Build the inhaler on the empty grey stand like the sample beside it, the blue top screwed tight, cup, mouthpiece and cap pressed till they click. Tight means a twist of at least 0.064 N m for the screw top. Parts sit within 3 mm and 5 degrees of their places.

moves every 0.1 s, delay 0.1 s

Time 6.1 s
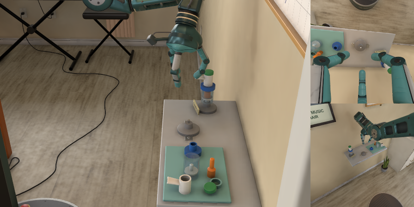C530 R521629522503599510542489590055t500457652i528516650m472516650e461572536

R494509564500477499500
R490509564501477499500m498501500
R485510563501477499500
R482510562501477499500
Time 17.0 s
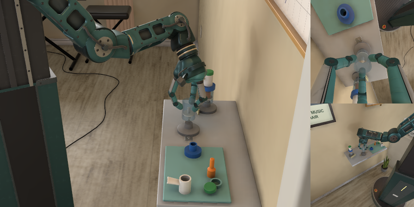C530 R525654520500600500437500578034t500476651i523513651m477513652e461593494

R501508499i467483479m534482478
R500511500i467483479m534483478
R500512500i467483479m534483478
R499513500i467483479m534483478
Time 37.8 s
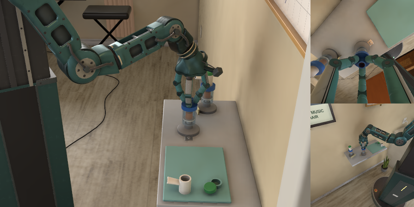C530 R526650520500600500405500469020t500482653i515509653m483510652e452601482

R499500500500531500500t500505498i494497497m507496497
R499501500499546500500t500509495i489494493m512493493
R500501500499554500500t500511494i487493492m514492492
R501500500500556500500t500512494i487493493m515491492
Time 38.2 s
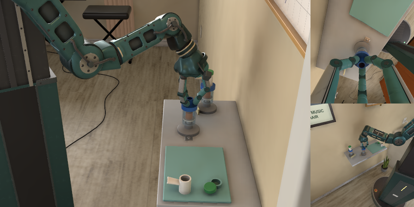C530 R525650520500600500402500521017t500483652i513507652m484509652e454600486

R501499500500556500500t500513494i486492492m516491491
R501499500500556500500i485492491m517490490
R501499500500556500500
R502499500499556500500
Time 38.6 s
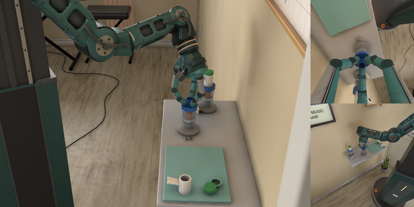C530 R525650520500600501449499586016t500484652i513507651m484509652e462592494

R502499500499555500500
R502499499500552500500
R502498498500533500500
hold
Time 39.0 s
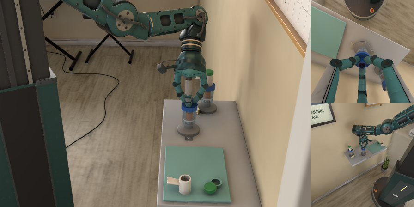C530 R525650521500600499525501597016t500484652i513508652m485509652e477577502

R502498498501502500500
hold
hold
R500500499500500500500
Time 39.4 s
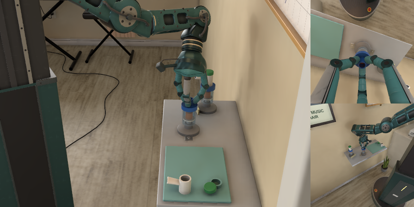C530 R525650521500600499527501596016t500484652i513508652m485509652e477576502

hold
hold
hold
R501499498501499500500t500511495i487493493m515492492
R502499498501498500500t500504498i494497497m506496497
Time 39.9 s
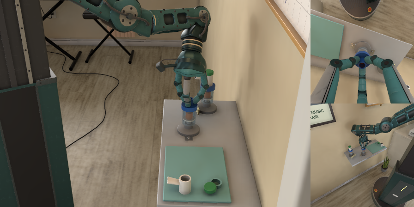C530 R525650521500600499526501596016t500484652i513508652m484509652e477576502

R502499498501497500500t500499500i501500500m499500500
R502499498501496500500t500499500
R501500498501492500500t500498500i501500500m498501500
R501501499501485500500t500497500i500500499m498501500
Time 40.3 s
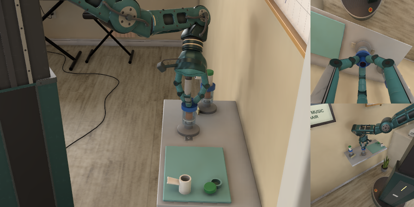C530 R526650520500600499522501598020t500483652i517510653m483510652e477576502

R500501501501469500500t500495500i502501499m496502500
R500501501501453500500t500495500i503502499
R499500500500446500500
R499500499500444500500
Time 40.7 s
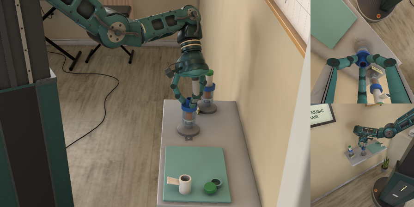C530 R526650520500600500461500592029t500477652i520511652m480512652e466588497

R499500499500444500500t500499500
R499500499500444500500
R500500500500444500500
R500500500500445500500
